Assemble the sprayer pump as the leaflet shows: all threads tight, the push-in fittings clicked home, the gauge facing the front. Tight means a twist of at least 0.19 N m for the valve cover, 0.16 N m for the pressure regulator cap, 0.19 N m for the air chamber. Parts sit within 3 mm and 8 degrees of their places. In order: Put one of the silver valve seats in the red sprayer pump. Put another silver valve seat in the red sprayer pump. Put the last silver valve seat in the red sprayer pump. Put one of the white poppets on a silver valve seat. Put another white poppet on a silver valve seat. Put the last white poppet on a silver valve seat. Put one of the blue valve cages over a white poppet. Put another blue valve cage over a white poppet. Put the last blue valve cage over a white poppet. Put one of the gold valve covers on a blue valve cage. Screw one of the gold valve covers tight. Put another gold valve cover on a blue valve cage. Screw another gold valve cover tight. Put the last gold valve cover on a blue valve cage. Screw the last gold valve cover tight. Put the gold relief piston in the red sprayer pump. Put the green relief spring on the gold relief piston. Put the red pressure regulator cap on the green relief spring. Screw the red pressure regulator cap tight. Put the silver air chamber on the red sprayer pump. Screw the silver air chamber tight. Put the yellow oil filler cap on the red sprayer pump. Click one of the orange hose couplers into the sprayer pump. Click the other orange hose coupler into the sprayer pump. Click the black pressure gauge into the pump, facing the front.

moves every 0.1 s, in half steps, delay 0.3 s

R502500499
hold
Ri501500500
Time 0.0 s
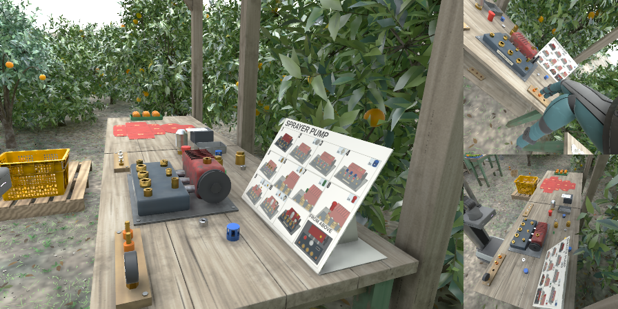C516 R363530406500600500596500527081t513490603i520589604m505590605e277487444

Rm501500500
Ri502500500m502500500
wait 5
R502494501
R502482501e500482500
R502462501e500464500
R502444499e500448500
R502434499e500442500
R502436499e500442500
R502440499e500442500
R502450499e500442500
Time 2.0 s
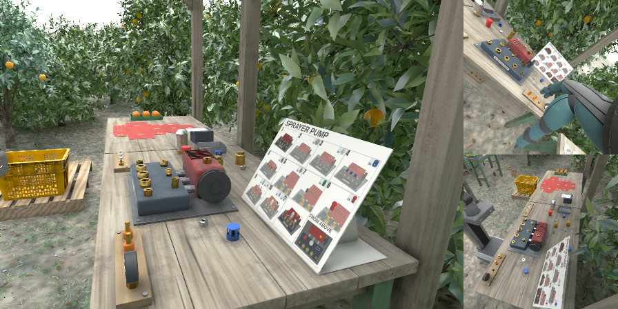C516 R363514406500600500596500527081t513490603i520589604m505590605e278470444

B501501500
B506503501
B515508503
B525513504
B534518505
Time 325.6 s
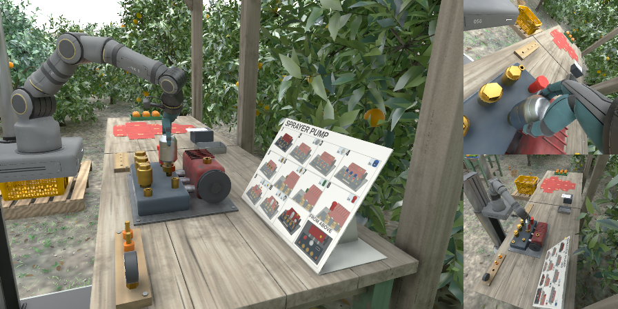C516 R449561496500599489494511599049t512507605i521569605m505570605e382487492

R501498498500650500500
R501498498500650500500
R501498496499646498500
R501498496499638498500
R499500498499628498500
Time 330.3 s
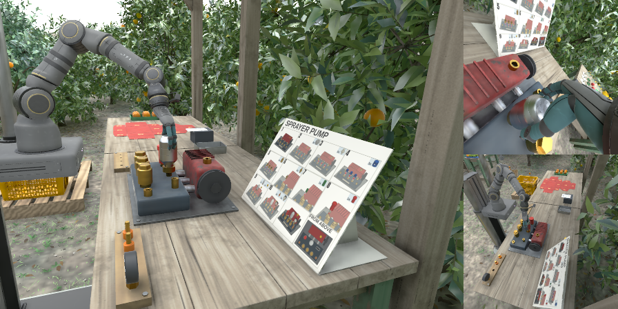C516 R449562496491599508571512431066t513500604i520579605m505579606e365476523

R504492499501376496500
R504492501501372496500
R505494503503364497500
R505496503504358499500
R503496503506352498500
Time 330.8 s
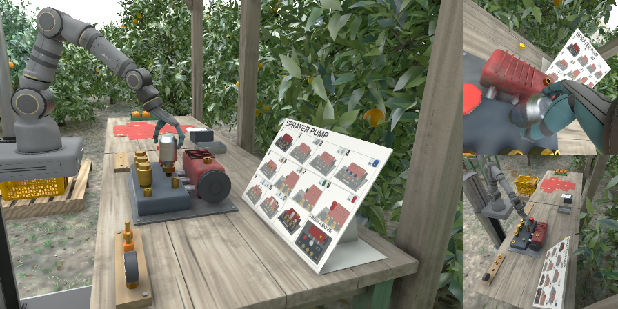C516 R449562496487599499599513504066t513500604i520579605m505579606e363473505

R501498502506350498500
R501498502504350499500
R498500501504350499500
R498500499502352501500
R497500497501352502500
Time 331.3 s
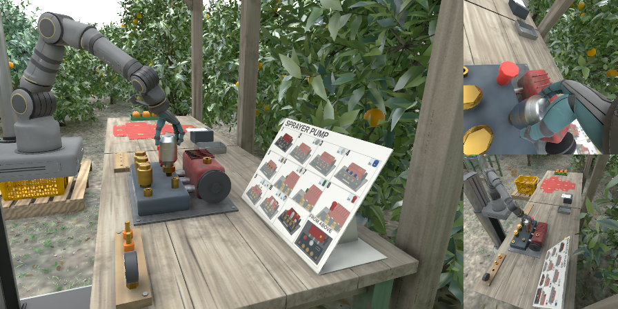C516 R449561496494599490551512585066t513500604i520579605m505579606e374480494

R497500497501352502500
R498500499501350502500
R497500497501352502500
R497500497501352502500
R498498499501376502500
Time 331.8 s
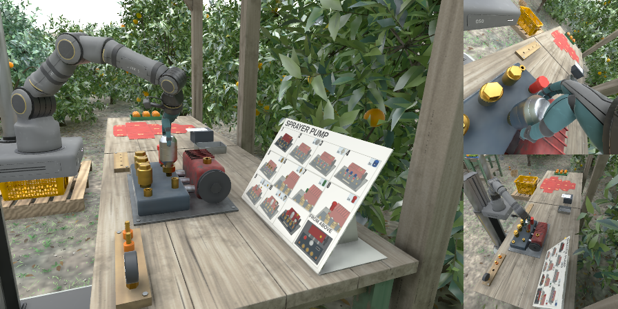C516 R449561496505599490453511588066t513500604i520579605m505579606e388495492

R498498501501420502500
hold
R500500500500486500500
hold
hold
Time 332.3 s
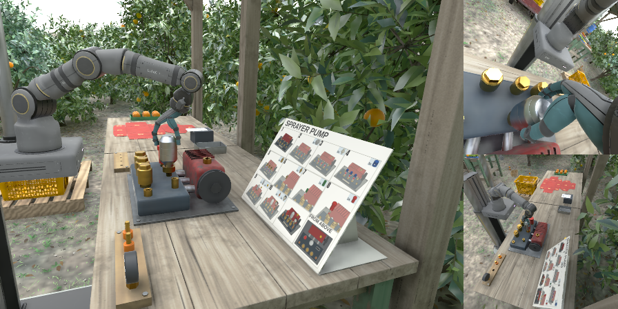C516 R449561496510599497404510524066t513500604i520579605m505579606e393501497

hold
Rt500506500i500495500m500495500
hold
Rt500506500i500495500
Rt500506500i500495500m500495500
Rt500501500i500495500m500495500
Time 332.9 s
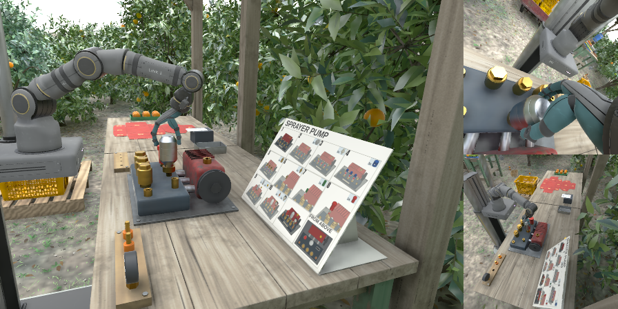C516 R449561496510599498403511521062t513502604i520577605m505577606e393501497

Ri500495500m500495500
Ri500499500m500495500
R500498500t500514500i500495500m500495499
Rt501528496i499489499m500490497
Rt502538492i499483498m499485496
R500500500500516500500m499484496
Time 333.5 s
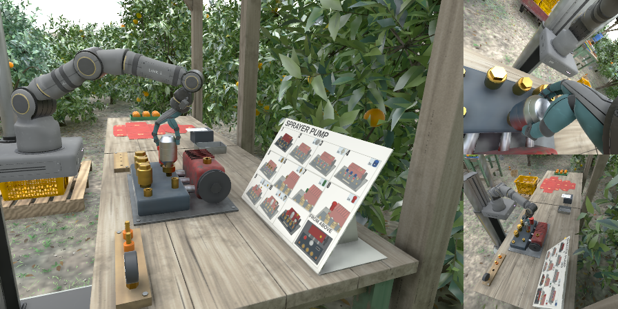C516 R449561496510599498403511521051t513506604i520570605m505570605e393501497

R501500502500546500500t502536491i499482497m500483496
R501500502500582500500i498482497
R501500502500614500500t503536491
R503500503500634500500e464454475
R503500503500644500500
R504498501502648499500
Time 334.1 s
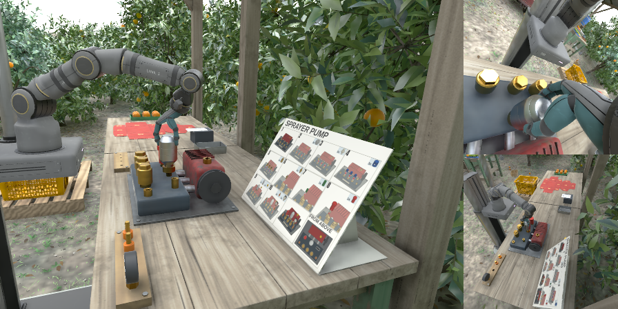C516 R449561496509599494416511554050t512508605i520569605m506570605e392500494

R504498501502650499500
R504498501500650500500
R504500499500650500500
R504500499500650500500
R504500499500650500500
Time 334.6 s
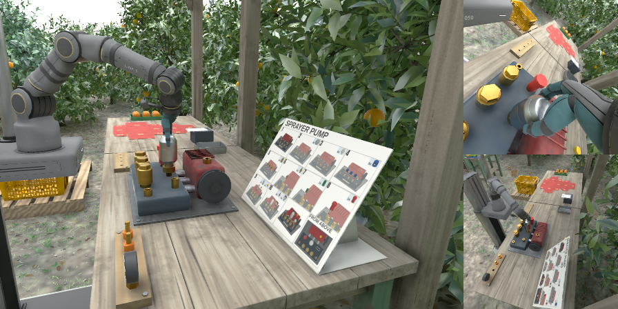C516 R449561496500599489500511599050t512508605i520569605m506570605e381486492

R503500497500650500500t505536491m499483496
R503500497499650498500
R503500495499644498500
R501500496499636498500
R501500498499628498500
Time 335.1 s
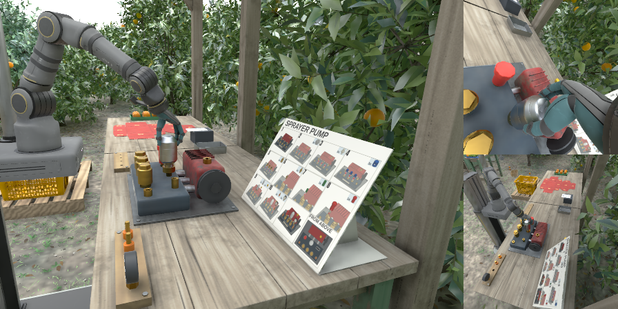C516 R450561496490599495586512550050t513508605i520570605m505570605e367475499

R499500498499622498500
R499500498499622498500
R499498498498628499500
R501498498496636501500
R499498498494644502500
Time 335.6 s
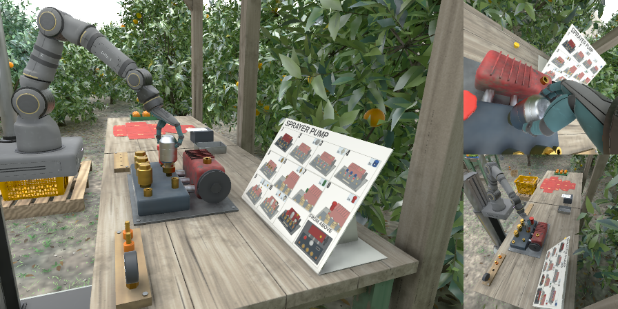C516 R449562496490599506593512464050t514508605i520570605m505570605e363473513

R499498498494648502500
R499496498494650502500t502535491
R500498500496650501500
R498498501498650501500
R498498501498650501500
